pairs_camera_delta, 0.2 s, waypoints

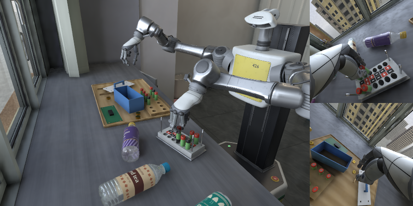R -140 -234 1216, 0 90 43, -88 21 -43, 22, tips 15 31 134, 26 69 135, 7 69 135, -11 43 72. L 92 94 787, -1 90 43, 76 -27 59, 10, tips 16 -37 134, 25 -63 136, 7 -63 135, -11 -46 61. Base. Camera 521, 0 -90 -43

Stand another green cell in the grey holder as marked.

R: position x=+0 y=+0 z=+0 grip=+1 thumb thumb_x=+0 thumb_y=+0 thumb_z=+0 index index_x=+0 index_y=+0 index_z=+0 middle middle_x=+0 middle_y=+0 middle_z=+0 ring ring_x=+0 ring_y=+0 ring_z=+0 | L: position x=+1 y=+4 z=+3 rotation rx=+0.0 ry=-0.2 rz=+0.4 grip=-10 thumb thumb_x=-1 thumb_y=-8 thumb_z=-2 index index_x=-1 index_y=+5 index_z=-2 middle middle_x=+0 middle_y=+4 middle_z=-2 ring ring_x=+0 ring_y=+1 ring_z=+0 | base forward=+0 left=+0 turn_left=+0.0
